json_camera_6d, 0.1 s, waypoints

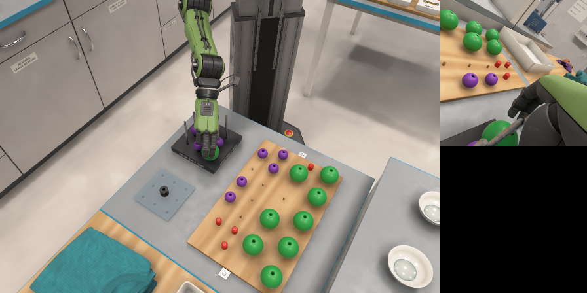R -33 -2 996, -8 74 67, -1 67 -74, 54, tips 15 12 124, 24 81 126, 6 81 126, -10 40 65. Base. Camera 843, 0 -62 -79
{"arm": {"position": [-0.033, -0.002, 0.996], "rotation": [0.996, 0.068, 0.051, -0.007, 0.668, -0.744], "gripper": 0.054, "thumb": [0.015, 0.012, 0.124], "index": [0.024, 0.081, 0.126], "middle": [0.006, 0.081, 0.126], "ring": [-0.010, 0.040, 0.065]}, "base": [0.000, 0.000, 0.000]}

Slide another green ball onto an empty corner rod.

{"arm": {"position": [-0.033, -0.046, 0.941], "rotation": [0.996, 0.074, 0.053, -0.010, 0.667, -0.745], "gripper": 0.054, "thumb": [0.015, 0.013, 0.124], "index": [0.025, 0.081, 0.126], "middle": [0.006, 0.080, 0.126], "ring": [-0.010, 0.040, 0.066]}, "base": [0.000, 0.000, 0.000]}
